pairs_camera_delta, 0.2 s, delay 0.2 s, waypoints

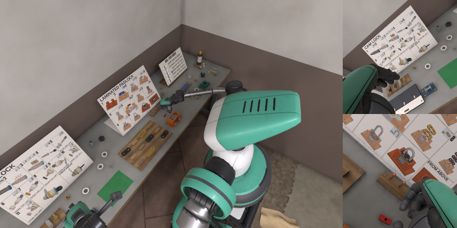R -43 -20 1416, 1 63 78, -86 -39 33, 9, tips 17 29 106, 18 62 107, 6 43 73, -10 40 65, -21 39 59. L -273 355 675, 0 64 77, 82 44 -37, 96, tips 15 12 123, 21 -106 124, 4 -106 125, -13 -107 122, -28 -104 102. Base. Camera 1127, 0 -64 -77

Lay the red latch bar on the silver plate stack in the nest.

R: position x=-1 y=+3 z=+4 rotation rx=+0.3 ry=+0.0 rz=+0.4 grip=+1 thumb thumb_x=+0 thumb_y=+0 thumb_z=-1 index index_x=-1 index_y=+2 index_z=+1 middle middle_x=+0 middle_y=+0 middle_z=+0 ring ring_x=+0 ring_y=+0 ring_z=+2 little little_x=+1 little_y=+0 little_z=+1 | L: position x=+0 y=+0 z=+0 rotation rx=+0.1 ry=+0.0 rz=+0.0 | base forward=+0 left=+0 turn_left=+0.0
